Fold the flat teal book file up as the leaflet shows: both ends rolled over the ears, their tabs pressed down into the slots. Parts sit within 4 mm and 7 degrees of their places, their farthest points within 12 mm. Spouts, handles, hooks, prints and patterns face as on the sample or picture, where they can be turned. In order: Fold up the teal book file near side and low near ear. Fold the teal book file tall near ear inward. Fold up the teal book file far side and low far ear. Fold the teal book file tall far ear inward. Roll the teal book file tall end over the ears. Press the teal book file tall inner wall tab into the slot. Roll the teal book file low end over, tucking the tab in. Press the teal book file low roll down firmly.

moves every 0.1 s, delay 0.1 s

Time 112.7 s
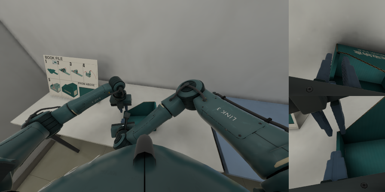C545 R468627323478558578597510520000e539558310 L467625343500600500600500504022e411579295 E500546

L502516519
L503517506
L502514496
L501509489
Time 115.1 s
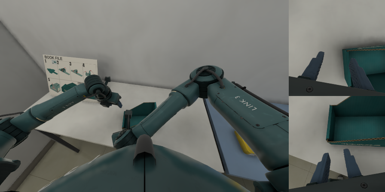C545 R480616300483585550595501532038e549546312 L457610336513594533595498469062e388573279 E500546

R504500498499500499500 L497491478511511498518
L498493483508508498500
L499496489505506499500
L499499495
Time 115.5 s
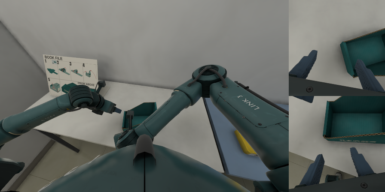C545 R481616299484586549595500532055e549546313 L456607329520588542590500457080e380570271 E500546

hold
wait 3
L500500500
L500499499
R500500499
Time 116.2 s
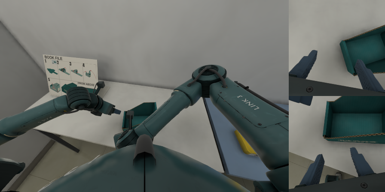C545 R481616299484586549595500532055e549546313 L456607328520588542590500456080e380570270 E500546

hold
hold
hold
R498504500501501500460e493500499 L502503501498498500460
R495509499503501501460 L504505501496496501460
